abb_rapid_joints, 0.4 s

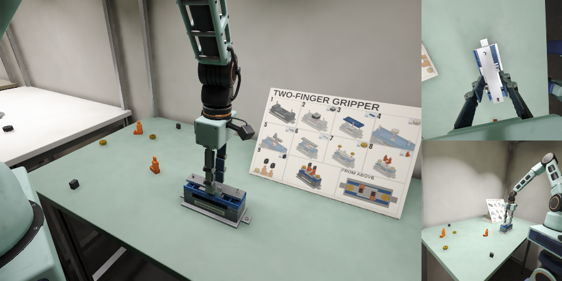R joints 34 34 38 119 -35 38 98, 448 -14 96, 0 0 -100, -94 -34 0, 41. Torso joints 428. Base. Camera 123 -346 460, 60 65 -47, 74 -67 1
MoveAbsJ [33.6,34.4,38.0,119.1,-34.6,37.7,98.0], vmax, fine, tool0;
g_MoveTo 40.8;
Set_torso [428.4];
Set_base [0.0,0.0,0.0];

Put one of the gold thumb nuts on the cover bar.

MoveAbsJ [35.6,30.1,42.6,117.9,-29.8,43.0,93.0], vmax, fine, tool0;
